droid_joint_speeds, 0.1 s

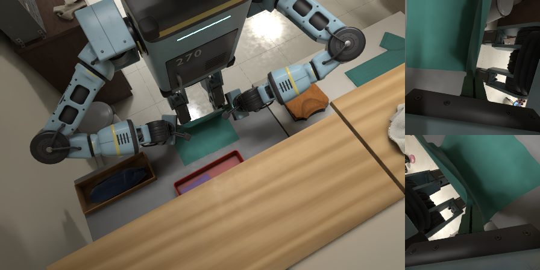R joints 73 63 -107 136 74 -54 15, 170 -175 97, -30 38 -88, 75 -47 -46, 2. L joints 95 23 -122 120 96 -47 -4, 192 39 102, -46 -23 -86, -89 8 45, 2. Torso joints 500. Base. Camera 610 -234 1045, -35 13 -93, 47 88 -6

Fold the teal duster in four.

[0.05, -0.03, 0.07, -0.17, 0.16, 0.01, -0.19, 0.97, -0.03, 0.02, 0.12, -0.26, 0.24, -0.15, -0.33, 0.97, 0.000, 0.000, 0.000, 0.00]
